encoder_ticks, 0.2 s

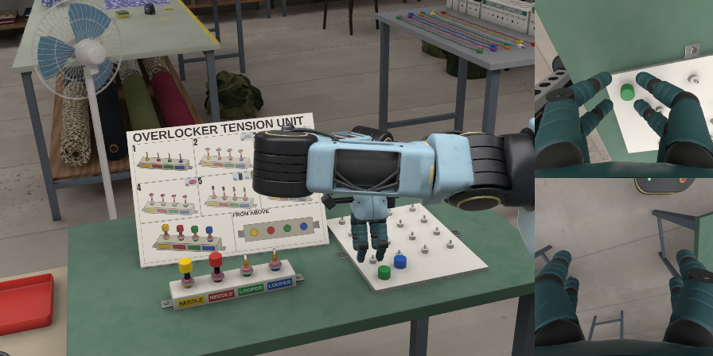R joints -2 119 19 122 -57 87 127, 361 -307 279, 0 0 -100, 0 100 0, 112, tips 19 -66 131, 19 66 131, -19 66 131, -19 -66 131. L joints 44 100 -59 134 -95 75 41, 317 359 83, 0 1 -100, 100 7 0, 25, tips 19 21 131, 19 -21 131, -19 -21 131, -19 21 131. Torso joints 720. Base. Camera -801 492 770, 90 5 -42, 3 -100 -5
2030,3405,2259,3439,1402,3040,3490,112,19,-66,131,19,66,131,-19,66,131,-19,-66,131,2547,3188,1382,3575,967,2899,2517,25,19,21,131,19,-21,131,-19,-21,131,-19,21,131,720,0,0,2048

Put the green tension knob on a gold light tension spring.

2031,3404,2258,3440,1402,3040,3490,112,19,-66,131,19,66,131,-19,66,131,-19,-66,131,2527,3109,1380,3591,904,2918,2726,26,19,21,131,19,-21,132,-19,-21,131,-19,21,131,720,0,0,2048
